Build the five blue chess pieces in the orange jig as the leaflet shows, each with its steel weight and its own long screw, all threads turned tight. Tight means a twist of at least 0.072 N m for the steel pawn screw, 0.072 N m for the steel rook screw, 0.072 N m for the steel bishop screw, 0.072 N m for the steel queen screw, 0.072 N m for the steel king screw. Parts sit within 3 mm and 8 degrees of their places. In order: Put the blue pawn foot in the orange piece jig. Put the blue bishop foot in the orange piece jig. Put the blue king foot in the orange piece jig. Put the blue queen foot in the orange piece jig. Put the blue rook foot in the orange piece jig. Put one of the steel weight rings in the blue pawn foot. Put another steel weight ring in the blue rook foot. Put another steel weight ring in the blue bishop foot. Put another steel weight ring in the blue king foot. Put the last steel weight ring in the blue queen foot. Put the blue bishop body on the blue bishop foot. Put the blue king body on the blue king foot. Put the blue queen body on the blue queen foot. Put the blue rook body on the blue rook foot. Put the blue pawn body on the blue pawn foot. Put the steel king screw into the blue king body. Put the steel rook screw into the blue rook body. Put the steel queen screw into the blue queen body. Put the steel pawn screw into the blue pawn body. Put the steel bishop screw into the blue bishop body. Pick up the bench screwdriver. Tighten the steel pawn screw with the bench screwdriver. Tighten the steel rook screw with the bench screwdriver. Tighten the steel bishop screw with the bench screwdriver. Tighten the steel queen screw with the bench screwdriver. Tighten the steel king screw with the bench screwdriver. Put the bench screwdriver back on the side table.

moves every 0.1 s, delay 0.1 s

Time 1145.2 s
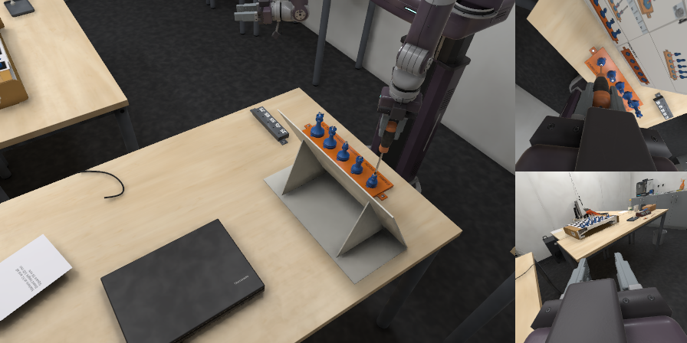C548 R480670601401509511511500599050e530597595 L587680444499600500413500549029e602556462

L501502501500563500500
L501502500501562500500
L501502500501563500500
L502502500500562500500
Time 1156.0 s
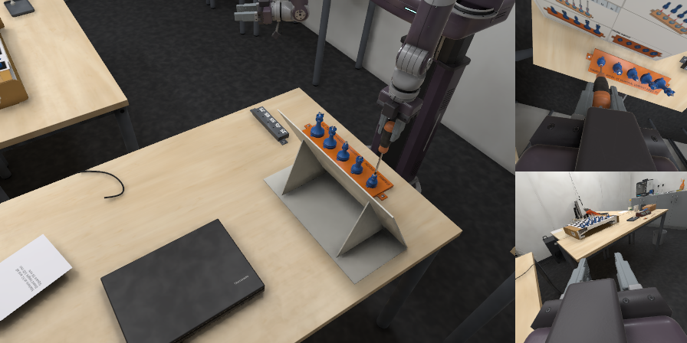C548 R480670601401509511511500599050e530597595 L587680444500600500452500588029e602556462

L501501501500538500500
L501501501500516500500
hold
hold
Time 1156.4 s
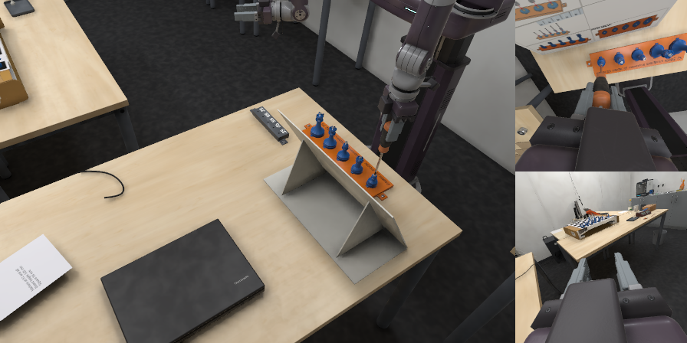C548 R480670601401509511511500599050e530597595 L587680444500600500484500599029e602556462

L502501500500525500500
L502501500500546500500
L501501500500537500500
L501501500500516500500
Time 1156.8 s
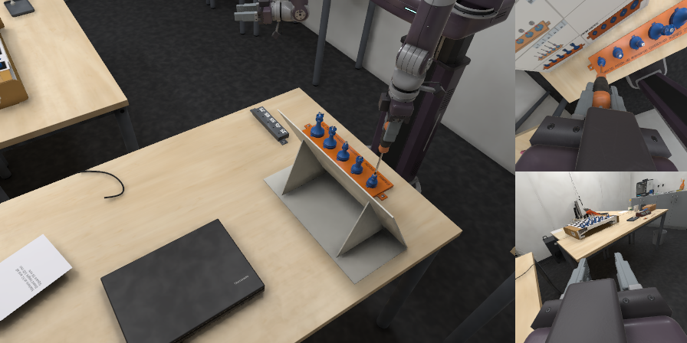C548 R480670601401509511511500599050e530597595 L587680444500600500525500597029e602556462

hold
hold
L501501501500526500500
L502501501500547500500
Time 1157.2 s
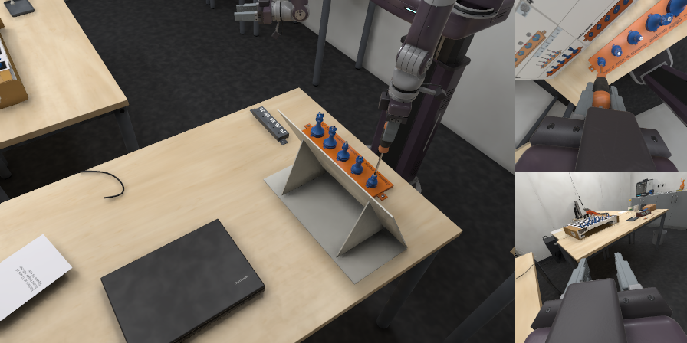C548 R480670601401509511511500599050e530597595 L587680444500600500539500592029e602556462

L502501501500538500500
hold
L501501500500504500496
L501501500500501500508
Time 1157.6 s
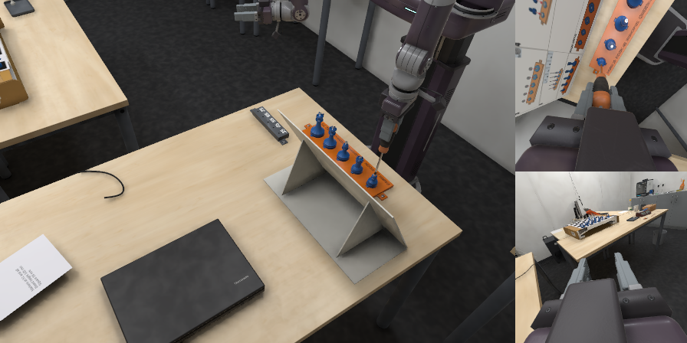C548 R480670601401509511511500599050e530597595 L587680444500600500567500575029e602556462

hold
L501501501500501500500
hold
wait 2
L502501500500526500500
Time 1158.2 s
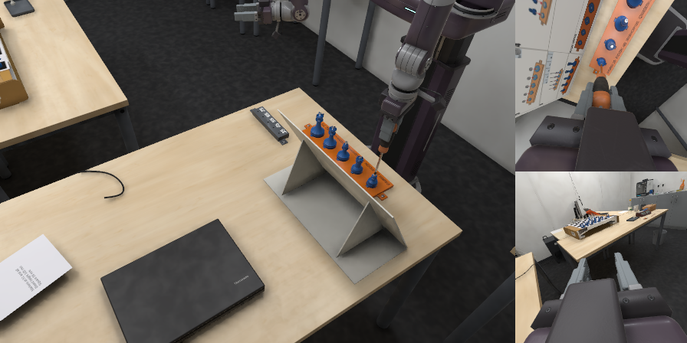C548 R480670601401509511511500599050e530597595 L587680444500600500567500575029e602556462

L502501500501547500500
L502501500501538500500
L501501501500515500508
hold
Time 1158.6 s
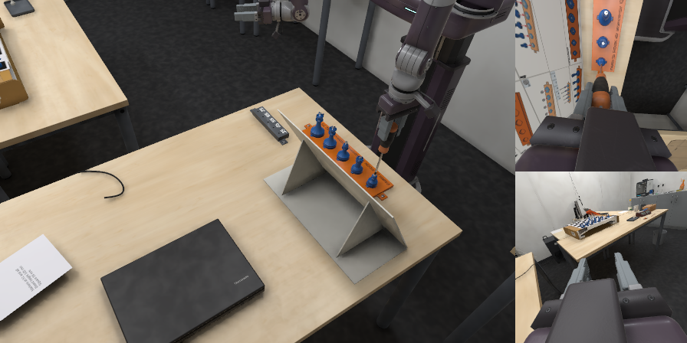C548 R480670601401509511511500599050e530597595 L587680444500600500592500539031e602556462

hold
hold
hold
L502500500500497500509
L502500500500491500500
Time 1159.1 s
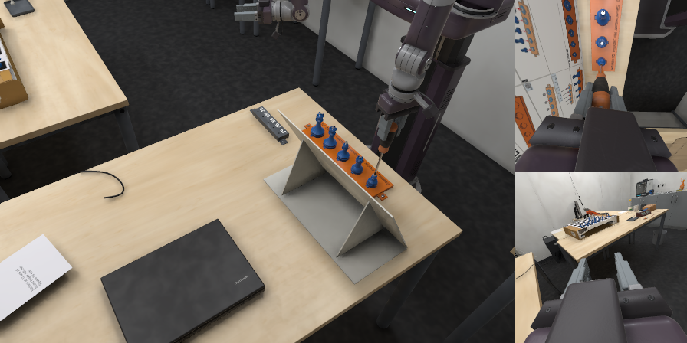C548 R480670601401509511511500599050e530597595 L587680444500600500592500539031e602556462

L501500500500484500500
L501500501500482500500
L501500501500486500500
L501500500500492500500
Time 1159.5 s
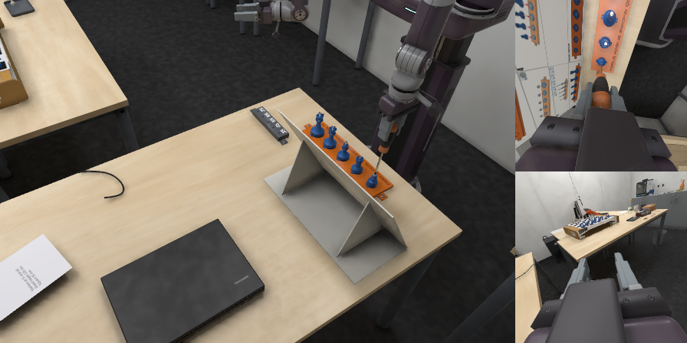C548 R480670601401509511511500599050e530597595 L587680444500600500582500557031e602556462

L501500500500495500500
L501500500500496500500
L501500500500497500500
hold
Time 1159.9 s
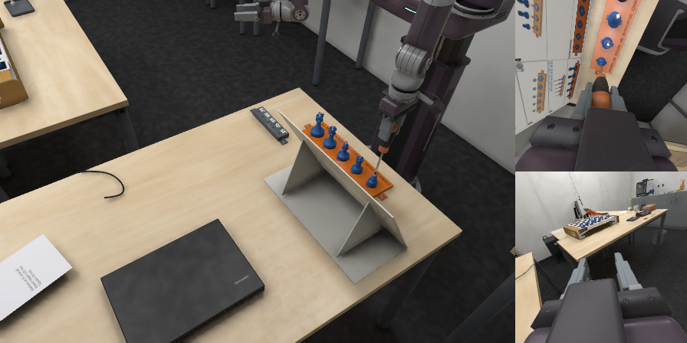C548 R480670601401509511511500599050e530597595 L587680444500600500578500563031e602556462

hold
L501492501500498500508
L501486501500495500500
L500486503500481500500
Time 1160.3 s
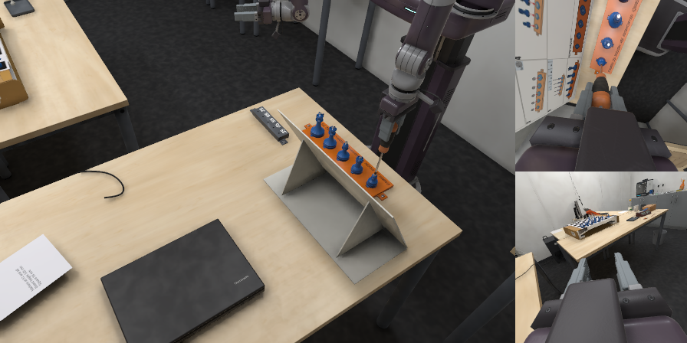C548 R480670601401509511511500599050e530597595 L587678444500600500576500565031e603554463

L499491504500467500500
L498495506500457500500
L497497506500452500500
L497497506500450500500
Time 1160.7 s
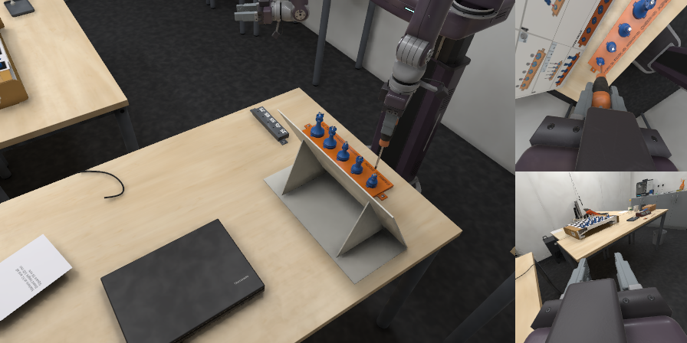C548 R480670601401509511511500599050e530597595 L586675446500600500535500594031e603552465

L498497507500450500500
L498497507500450500500
L498497507500451500500
L497497506500450500500
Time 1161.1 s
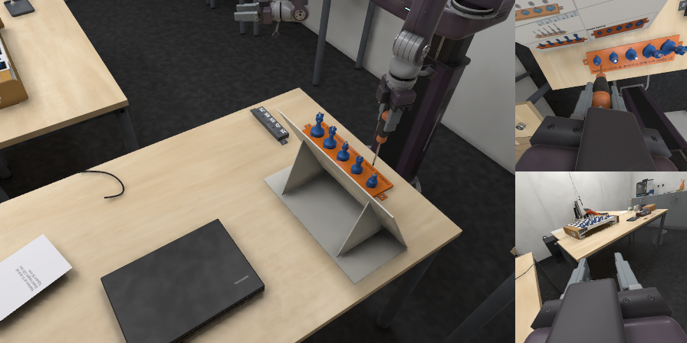C548 R480670601401509511511500599050e530597595 L585674449500600500464500593031e602551467

L497497506500450500500
L498497507500450500500
L498497507499450500500
L498497506499450500500
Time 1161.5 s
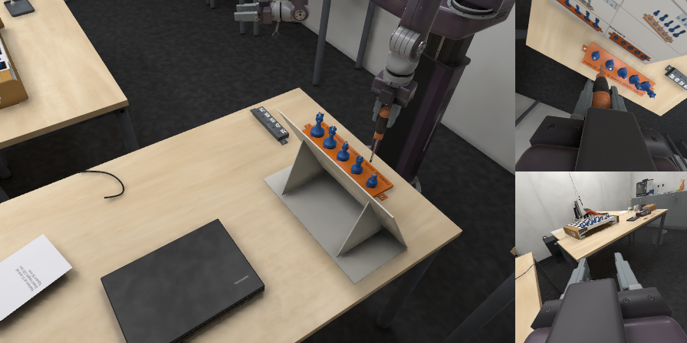C548 R480670601401509511511500599050e530597595 L583673452500600500411500546031e601550469

L498497506500450500500
L498497507500450501500
L497497507500450500500
L497497507500449500500
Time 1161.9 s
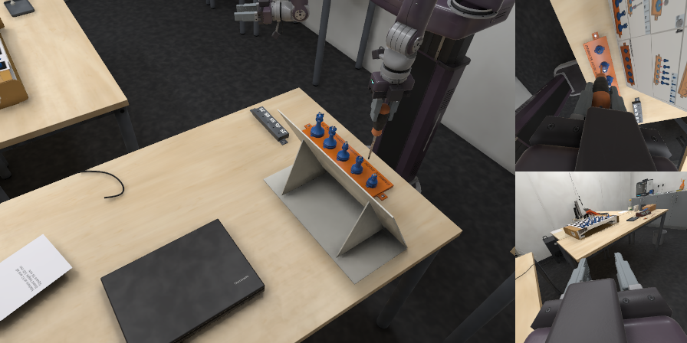C548 R480670601401509511511500599050e530597595 L582672454500600500403500475031e600549472

L498497506500450500500
L498497506499450500500
L498497506499451500500
L498497506500453500500
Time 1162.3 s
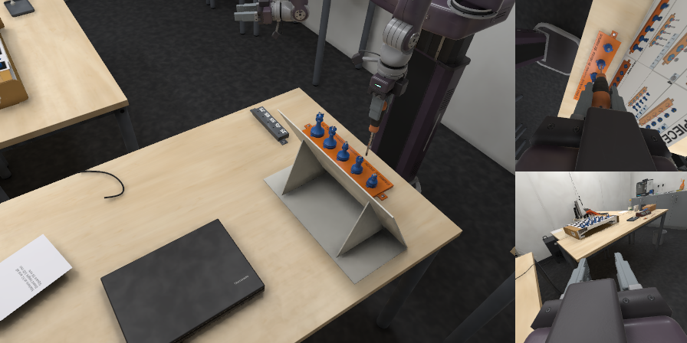C548 R480670601401509511511500599050e530597595 L580671457500600500444500417031e599548474

L499497506500458501500
L499500504500471500500
L500504502500485500500
L500503500500494500500
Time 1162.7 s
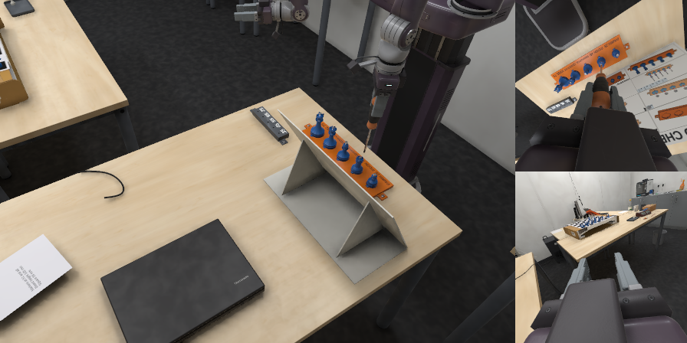C548 R480670601401509511511500599050e530597595 L579671459501600500493500400031e598549475

hold
L501499500
hold
hold
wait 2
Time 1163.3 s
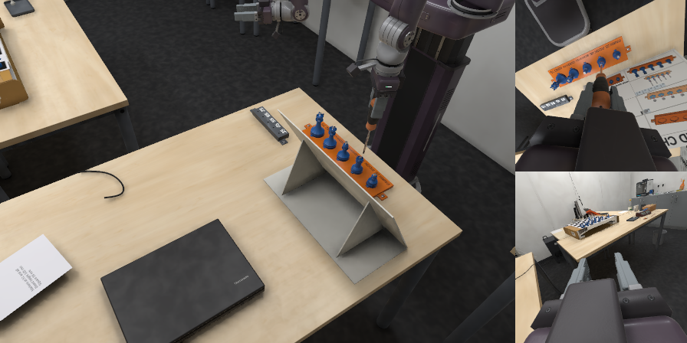C548 R480670601401509511511500599050e530597595 L579672459500600500496500400031e598549475

hold
L499502500
L497505500
L497505500
L498504500
L500505500
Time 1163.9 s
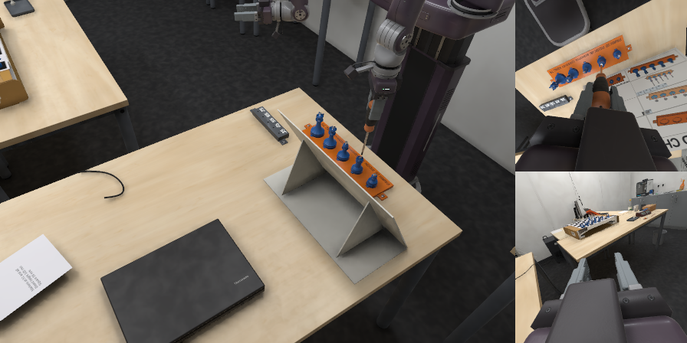C548 R480670601401509511511500599050e530597595 L578674459501600500496500400031e597551474

L502504500
L502502500
hold
hold
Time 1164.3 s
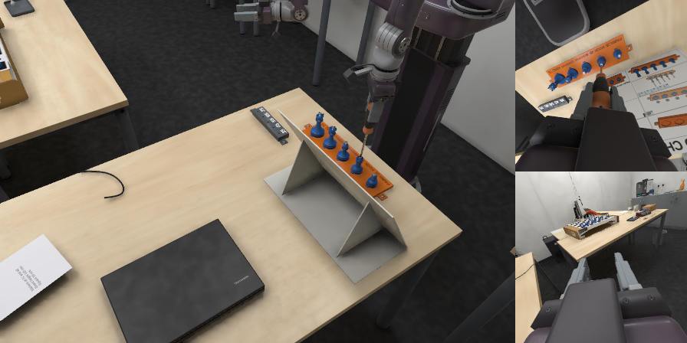C548 R480670601401509511511500599050e530597595 L578676459500600500496500400031e596552474

hold
L501500500
L501501500
hold
hold
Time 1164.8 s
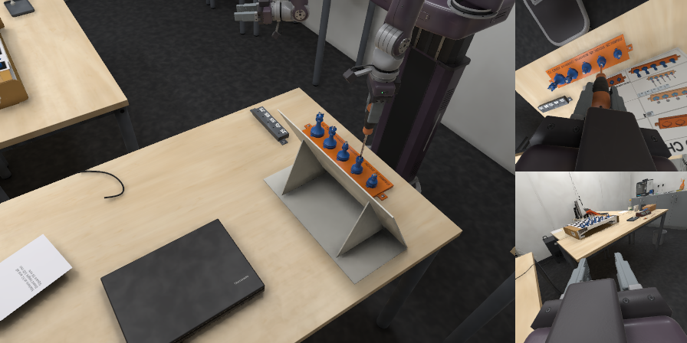C548 R480670601401509511511500599050e530597595 L578677459500600500496500400031e596553473

hold
L501500500
L501501500
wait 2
L501494500
L502487500
L502483500
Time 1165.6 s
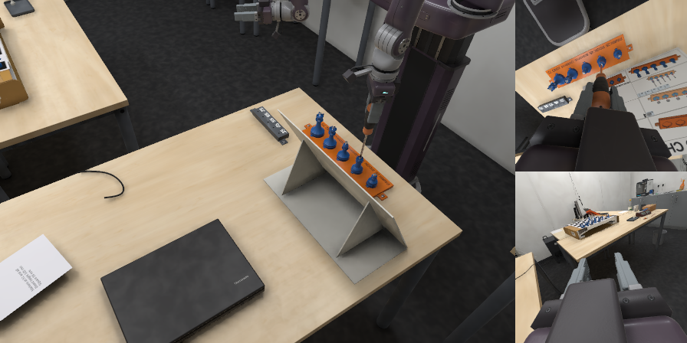C548 R480670601401509511511500599050e530597595 L578675459500600500496500400031e597551474

L502485500
L501491500
hold
hold
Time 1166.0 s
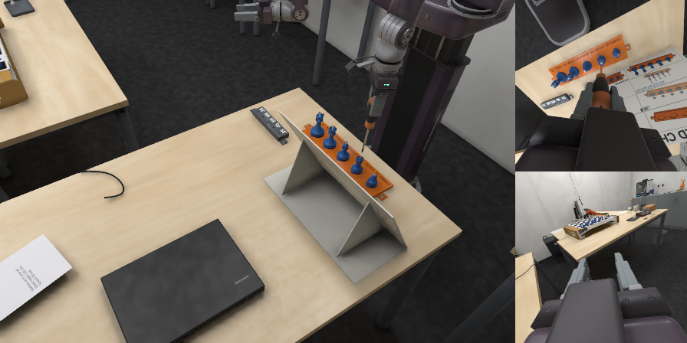C548 R480670601401509511511500599050e530597595 L578670459500600500496500400031e598548475

hold
hold
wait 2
L500503500
L500508500
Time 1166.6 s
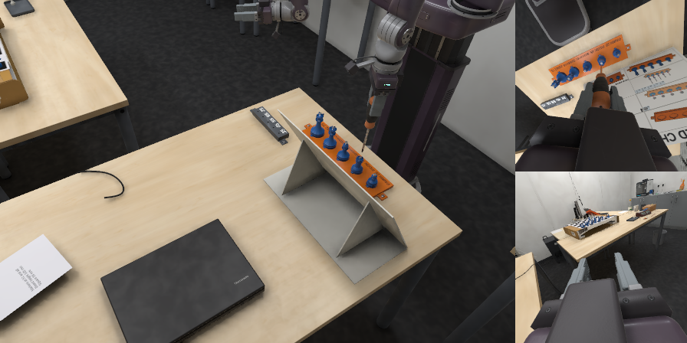C548 R480670601401509511511500599050e530597595 L578671459500600500496500400031e598548475

L500509501
L501507501
L501505500
L501504500
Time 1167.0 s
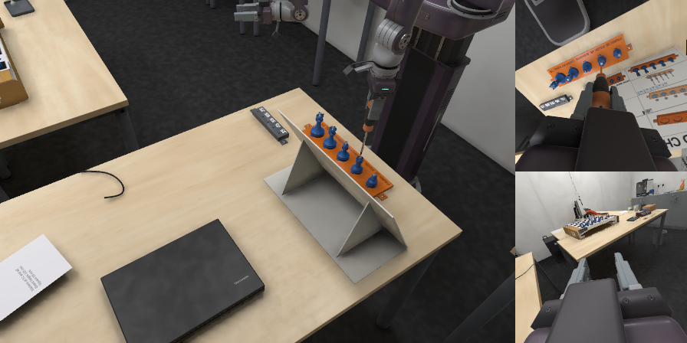C548 R480670601401509511511500599050e530597595 L577674459500600500496500400031e596551474

L501503500
hold
hold
hold
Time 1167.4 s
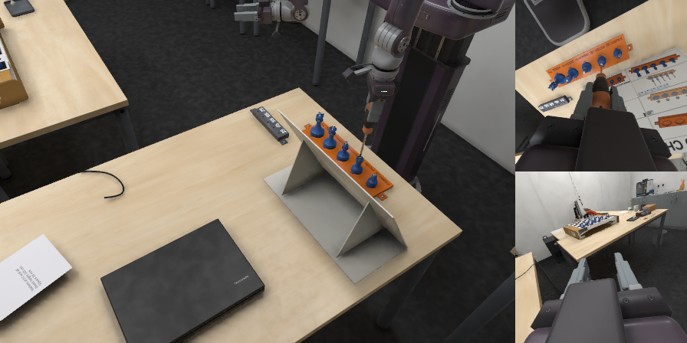C548 R480670601401509511511500599050e530597595 L577676459500600500496500400031e596552474

hold
L501500500
hold
L501500500
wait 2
L502500500
L502501500
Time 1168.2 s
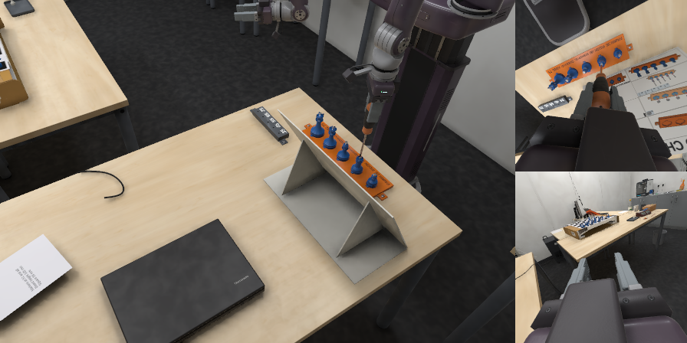C548 R480670601401509511511500599050e530597595 L577676459500600500496500400031e596552474

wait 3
L501500500
L501501500
hold
hold
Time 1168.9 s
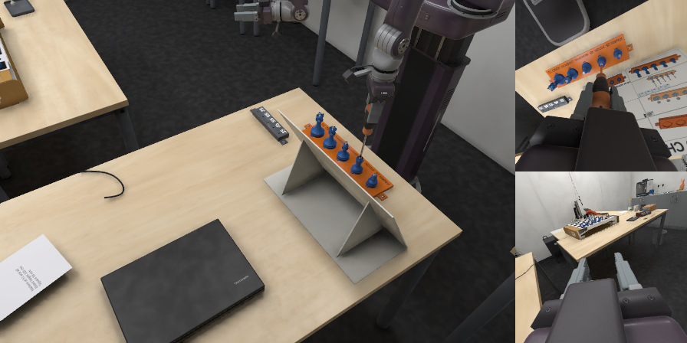C548 R480670601401509511511500599050e530597595 L577677459500600500496500400031e596553473

L501494500
L501487500
L501483500
L502484501
L501490501
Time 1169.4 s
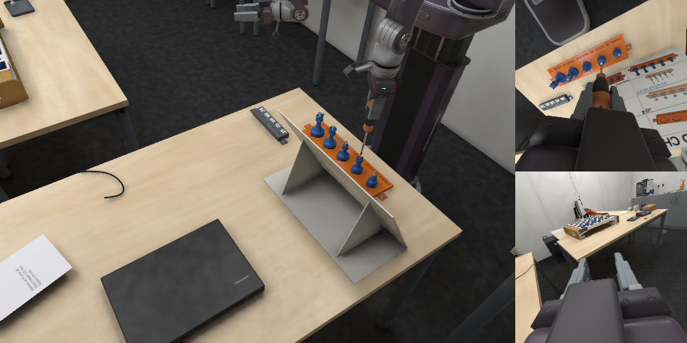C548 R480670601401509511511500599050e530597595 L577672459500600500496500400031e598548475

L501496500
hold
hold
hold
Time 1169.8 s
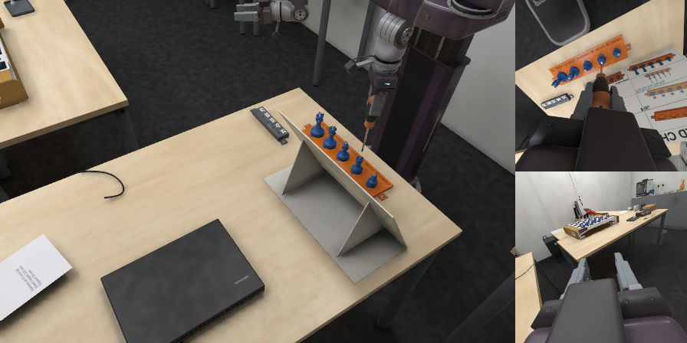C548 R480670601401509511511500599050e530597595 L577670459500600500496500400031e598548476

hold
hold
L501504500
L501509500
L501510500
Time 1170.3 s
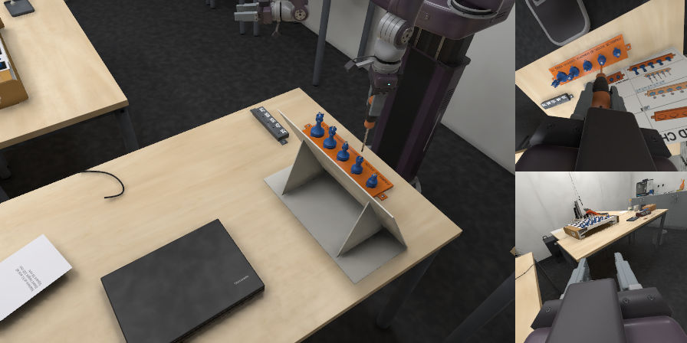C548 R480670601401509511511500599050e530597595 L578671459500600500496500400031e597549475

L501508500
L501506500
L501504500
L501502500
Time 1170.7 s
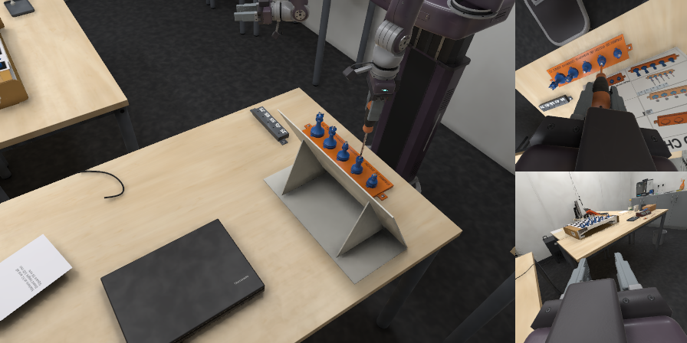C548 R480670601401509511511500599050e530597595 L577675459500600500496500400031e596552474

hold
hold
hold
L501500500
L501501500
